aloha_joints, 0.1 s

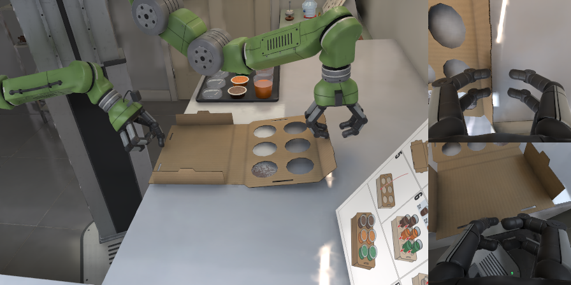R joints -72 -48 52 92 143 65 -80, 265 160 23, 45 54 -71, 77 -64 0, 4, tips -1 -9 148, 18 11 108, -18 11 108, -18 -11 108. L joints 44 23 22 66 128 135 -30, 454 566 50, 3 6 -100, 42 90 7, 28, tips 18 22 131, 18 -22 131, -18 -22 130, -18 22 131. Torso joints 744. Base. Camera 1064 114 545, -80 20 -56, 30 95 -9
[0.768, 0.394, 0.380, 1.149, 2.241, 2.356, -0.518, 0.22, 0.018, 0.022, 0.131, 0.018, -0.022, 0.131, -0.018, -0.022, 0.130, -0.018, 0.022, 0.131, -1.263, -0.833, 0.907, 1.610, 2.500, 1.132, -1.404, 0.03, -0.001, -0.009, 0.148, 0.018, 0.011, 0.108, -0.018, 0.011, 0.108, -0.018, -0.011, 0.108, 0.744, 0.000, 0.000, 0.000]

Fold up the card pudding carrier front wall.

[0.768, 0.403, 0.373, 1.141, 2.248, 2.346, -0.513, 0.22, 0.018, 0.022, 0.131, 0.018, -0.022, 0.131, -0.018, -0.022, 0.130, -0.018, 0.022, 0.130, -1.262, -0.840, 0.887, 1.612, 2.503, 1.103, -1.385, 0.00, 0.000, -0.001, 0.147, 0.018, 0.011, 0.109, -0.018, 0.011, 0.108, -0.018, -0.011, 0.108, 0.744, 0.000, 0.000, -0.001]
